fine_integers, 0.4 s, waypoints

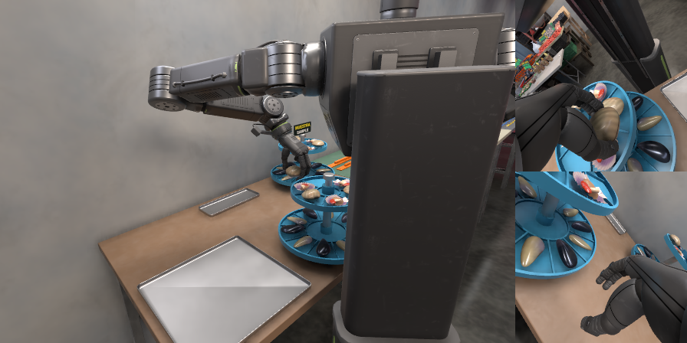R 352 -118 133, 0 0 -100, 43 90 0, 49, tips 13 9 104, 20 70 105, 5 70 105, -8 34 55, -18 33 50. L 234 183 255, 1 1 -100, 55 84 1, 36, tips 13 -15 104, 20 -64 105, 5 -64 105, -9 -35 47, -18 -35 43. Base. Camera -565 217 566, 93 9 -35, 8 -100 -5
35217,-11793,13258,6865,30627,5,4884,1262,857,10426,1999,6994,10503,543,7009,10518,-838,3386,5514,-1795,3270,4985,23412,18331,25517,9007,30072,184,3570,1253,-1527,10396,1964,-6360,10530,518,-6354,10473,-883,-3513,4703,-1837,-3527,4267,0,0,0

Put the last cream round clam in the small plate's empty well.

35234,-11797,13239,6865,30630,34,4911,1277,874,10425,1997,7013,10503,541,7027,10521,-840,3385,5519,-1775,3271,4993,30561,10508,25947,449,31436,12,2074,1332,-2501,10289,1883,-5670,10432,519,-5914,10326,-902,-3533,4682,-1805,-3525,4260,5,1,-2
